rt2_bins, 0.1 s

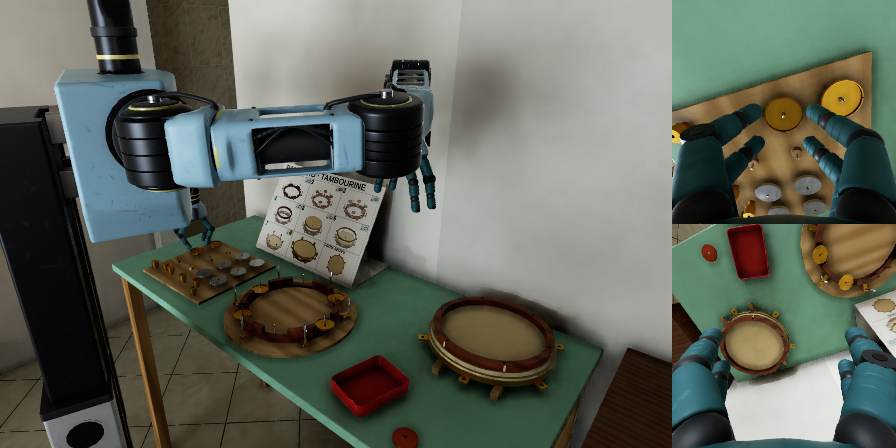R 522 -125 364, 0 0 -100, 0 100 0, 112, tips 19 -66 131, 19 66 131, -19 66 131, -19 -66 131. L 214 542 55, 0 0 -100, 100 9 0, 41, tips 18 29 131, 19 -28 131, -19 -28 131, -19 28 131. Base. Camera 8 -817 651, 43 82 -38, 89 -46 0

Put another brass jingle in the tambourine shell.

0 128 128 128 128 128 128 0 128 128 128 128 128 128 128 128 128 128 128 128 128 128 122 128 128 128 162 128 128 128 128 128 128 128 128 128 128 128 128 128 128 128
